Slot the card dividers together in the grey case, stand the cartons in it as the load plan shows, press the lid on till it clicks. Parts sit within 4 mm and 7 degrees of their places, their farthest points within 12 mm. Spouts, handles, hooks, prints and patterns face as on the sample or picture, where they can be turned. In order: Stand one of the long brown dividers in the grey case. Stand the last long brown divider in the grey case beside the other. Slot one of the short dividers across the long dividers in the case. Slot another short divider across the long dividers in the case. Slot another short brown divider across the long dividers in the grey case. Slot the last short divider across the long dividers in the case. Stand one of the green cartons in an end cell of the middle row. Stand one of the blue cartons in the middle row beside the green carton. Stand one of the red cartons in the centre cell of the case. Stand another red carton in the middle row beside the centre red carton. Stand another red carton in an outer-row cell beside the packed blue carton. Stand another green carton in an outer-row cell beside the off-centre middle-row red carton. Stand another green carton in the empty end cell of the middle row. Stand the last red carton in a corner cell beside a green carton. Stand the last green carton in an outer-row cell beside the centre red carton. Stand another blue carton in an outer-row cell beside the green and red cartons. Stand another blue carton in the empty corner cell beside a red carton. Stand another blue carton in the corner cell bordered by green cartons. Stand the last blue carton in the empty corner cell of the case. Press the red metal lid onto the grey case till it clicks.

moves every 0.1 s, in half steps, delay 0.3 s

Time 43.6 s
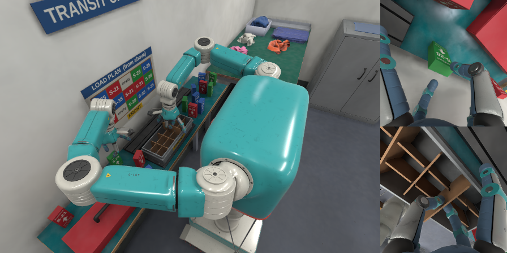C547 R476673407499600500546501589000t500494622i576500622m500505622r425500622e515601466 L414661364486597482581501441033t500523624i596500608m500477623r410500614e435605303

R501506498
hold
hold
R503500500t500509495i499500500m500487492
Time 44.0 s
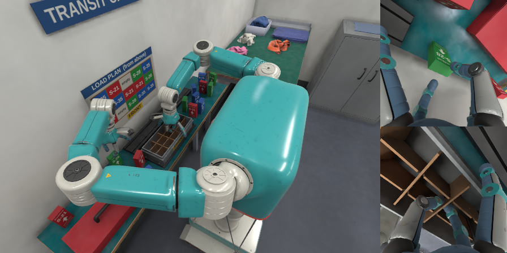C547 R475676407499600500546501589000t500494622i576500622m500504622r425500622e514603466 L414660364486597482581501441033t500523624i596500608m500477623r410500614e435605303

R500498500t500503498i499500500m500495497
Rt500499500i501500500m500501500
Rt500498500i501500500m500502500
Rt500497500m500503500
R501492498t500496500m500504500
R501468498t500491500i509500495m500510500r490500495
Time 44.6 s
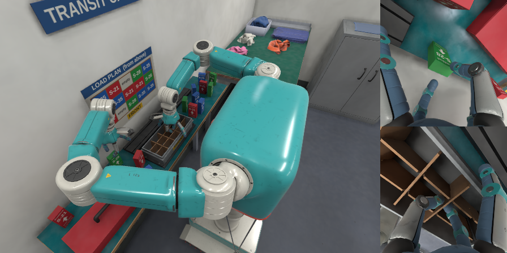C547 R475676407499600500546501589001t500492623i577500622m500506623r425500622e514603466 L414660364486597482581501441033t500523624i596500608m500477623r410500614e435605303

R502442501500498503500t500493500i514500492r486500492
R500426514502488504500i514500491r488500493
R496424537504470505500i509500493m500504501r490500493
R489448575509442509500r492500495
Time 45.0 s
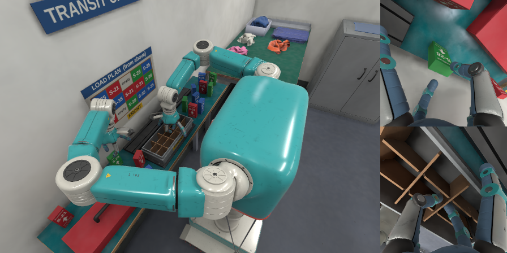C547 R475670407498600500546501589016t500484623i584500618m500514622r418500618e515600467 L414660364486597482581501441033t500523624i596500608m500477623r410500614e435605303

R483478608514416512500t500499500r494500496
R480494625521404512500i504500497r495500496
R480496630525400513500e564494552
R480498630529400511500i504500496e564496548
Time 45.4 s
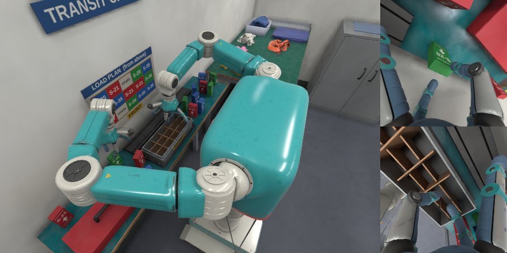C547 R473660419492600503515498599021t500483623i589500614m500517623r407500611e524594475 L414660364486597482581501441033t500523624i596500608m500477623r410500614e435605303

R479500627531402507500i503500497r498500498e560498540
R482520617531412505500i503500497
R485536597529426503500i505500496
R490542559520452502500
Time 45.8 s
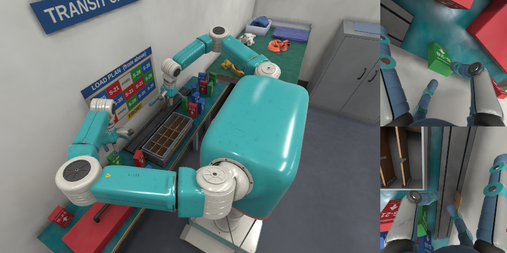C547 R467660452477597512439476575022t500482623i591500613m500517623r405500610e537593486 L414660364486597482581501441033t500523624i596500608m500477623r410500614e435605303

R497536525509480501500
R499522504502494501500
hold
hold
